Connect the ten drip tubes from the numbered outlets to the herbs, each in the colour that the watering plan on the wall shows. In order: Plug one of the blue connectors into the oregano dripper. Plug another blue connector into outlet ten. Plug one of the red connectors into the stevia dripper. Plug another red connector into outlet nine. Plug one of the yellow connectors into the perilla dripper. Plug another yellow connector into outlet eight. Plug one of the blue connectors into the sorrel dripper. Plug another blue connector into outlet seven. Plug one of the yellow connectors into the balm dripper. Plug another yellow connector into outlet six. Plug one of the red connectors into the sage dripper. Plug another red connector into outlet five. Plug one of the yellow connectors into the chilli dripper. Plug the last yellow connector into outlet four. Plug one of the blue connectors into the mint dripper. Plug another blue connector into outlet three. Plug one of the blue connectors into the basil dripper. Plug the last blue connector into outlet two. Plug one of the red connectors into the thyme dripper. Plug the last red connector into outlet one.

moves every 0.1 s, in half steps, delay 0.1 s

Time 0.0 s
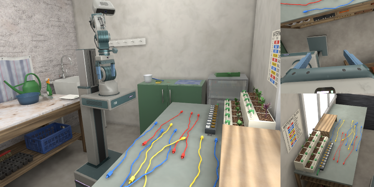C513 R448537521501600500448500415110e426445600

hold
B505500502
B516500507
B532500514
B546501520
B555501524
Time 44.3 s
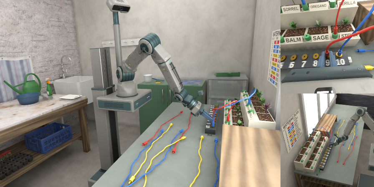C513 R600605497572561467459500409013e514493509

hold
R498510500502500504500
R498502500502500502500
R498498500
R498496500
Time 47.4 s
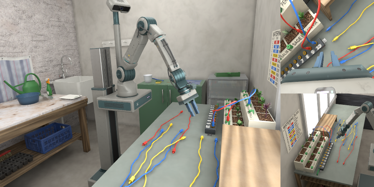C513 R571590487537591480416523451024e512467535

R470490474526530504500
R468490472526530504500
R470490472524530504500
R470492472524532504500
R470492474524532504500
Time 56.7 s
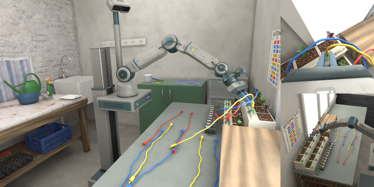C513 R637574471544569442421499439013e551494556

R498514502
R500520500
R500524500502500502500
R498530500
R500534498504500504500
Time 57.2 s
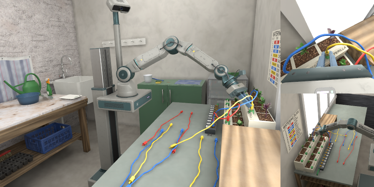C513 R638577472544568441421498439013e553496557

R498530500
hold
R498512500502500502500
R498504500500500502500
R498500500500500500500
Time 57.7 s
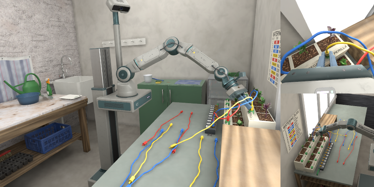C513 R638579472544568441421498438013e553498557

R498498500
R498496500
hold
hold
R498498500
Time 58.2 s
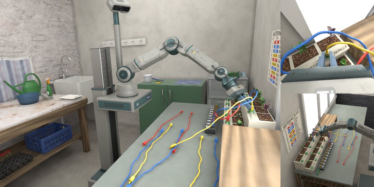C513 R638579472544568441421498438013e553497557

R498500500500502500511
hold
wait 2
R498498502
R486478518
R470456536500498502500
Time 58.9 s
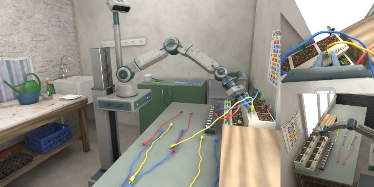C513 R637579472544568441421498439024e553497558

R453444558506494506500
R441456573512492510500
R433474583518488516500
R429490591524484522500
R427498591526482526500
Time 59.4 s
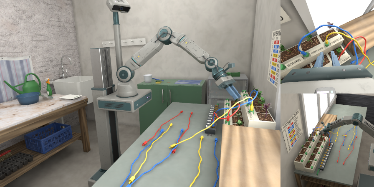C513 R625568487542574448424498435024e542478564

R425502591526482526500
R427506593524482528500
R425508589524484528500
R415514569524484530500
R406520541524484530500
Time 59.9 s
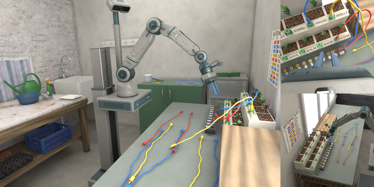C513 R606569510530591472436497423024e526464561

R412528491522484530500
R421534447522484530500
R431538419520484530500
R437536411520484530500
R441534411518484530500
